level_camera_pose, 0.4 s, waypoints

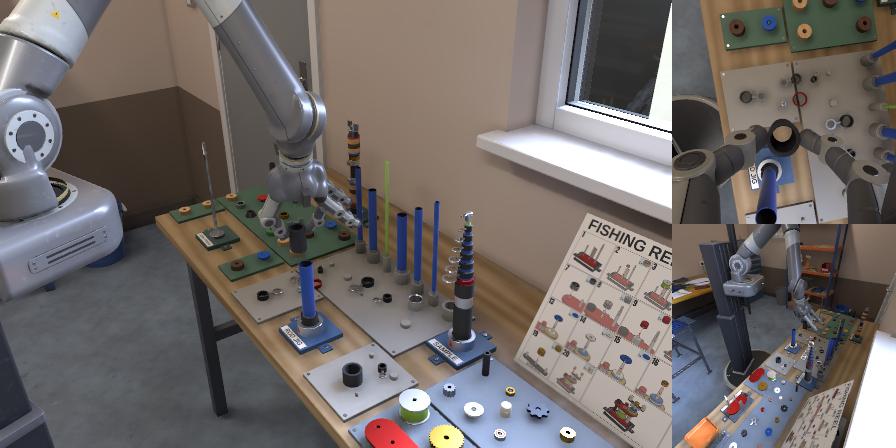R -104 575 1097, -8 94 34, 94 -5 34, 31, tips 0 -29 176, 30 120 162, 0 25 178, -30 115 165. Base. Camera 763, -2 46 89, 100 4 0
R474644524492594534594495534031t500500500i500500500m500500500r500500500 B500500500

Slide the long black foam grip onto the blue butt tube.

R480633504477594526568496574016t500502500m500498499r500504497
